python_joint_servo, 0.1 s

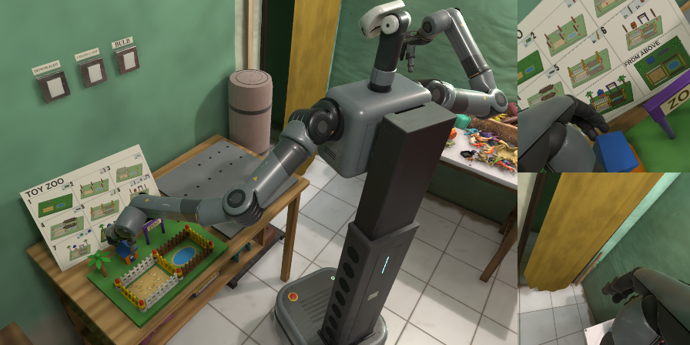R joints -28 68 66 122 -105 98 -156, 360 -451 485, 0 -1 -100, 92 -39 0, 96, tips 17 -13 122, 29 106 123, 6 107 125, -18 107 121. L joints -28 56 24 68 80 -40 -25, 273 769 87, -1 0 -100, -91 -41 1, 62, tips 17 -7 124, 27 -86 125, 6 -86 125, -13 -41 66. Torso joints 753. Base. Camera -659 782 1107, 67 -38 -64, -47 -88 3
right.servo_j([-0.495, 1.195, 1.154, 2.127, -1.830, 1.707, -2.725])
right.gripper.move(0.096)
right.move_thumb(0.017, -0.013, 0.122)
right.move_index(0.029, 0.106, 0.123)
right.move_middle(0.006, 0.107, 0.125)
right.move_ring(-0.018, 0.107, 0.121)
left.servo_j([-0.480, 0.985, 0.410, 1.194, 1.396, -0.701, -0.433])
left.gripper.move(0.062)
left.move_thumb(0.017, -0.007, 0.124)
left.move_index(0.027, -0.086, 0.125)
left.move_middle(0.006, -0.086, 0.125)
left.move_ring(-0.013, -0.041, 0.066)
torso.move(0.753)
base.move(0.000, 0.000, 0.000)

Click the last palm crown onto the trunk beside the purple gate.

left.servo_j([-0.518, 1.000, 0.438, 1.240, 1.392, -0.718, -0.398])
left.move_index(0.028, -0.086, 0.125)
left.move_ring(-0.013, -0.040, 0.066)
